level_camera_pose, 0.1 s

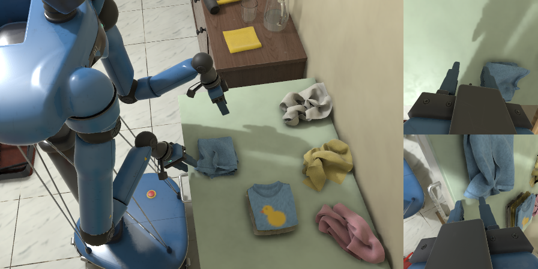R -106 1323 816, 59 81 8, 81 -59 5, 34. L 26 1261 1037, 33 94 -12, 13 -17 -98, 46. Base. Camera 2172, -4 81 58, 100 5 0
R473831454559581508581441505034 L507815509533594488513483402046 B500500500

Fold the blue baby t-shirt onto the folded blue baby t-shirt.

R475834456556583507582444511034
